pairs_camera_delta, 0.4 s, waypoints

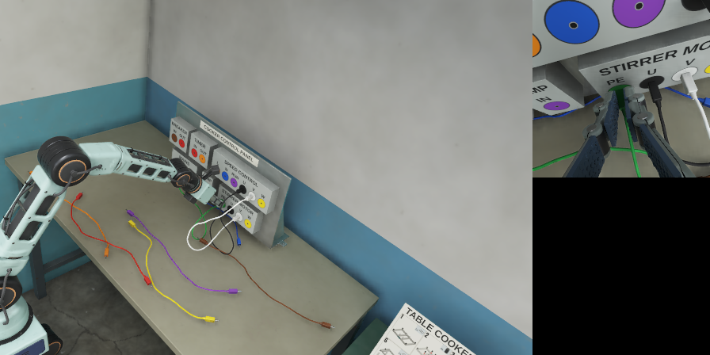R -170 85 1546, 32 35 88, 72 50 -47, 10. Base. Camera 1072, 20 -80 -57

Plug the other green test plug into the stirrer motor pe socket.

position x=+9 y=-2 z=+11 rotation rx=+2.3 ry=+1.6 rz=-1.5 grip=-10 | base forward=+0 left=+0 turn_left=+0.0
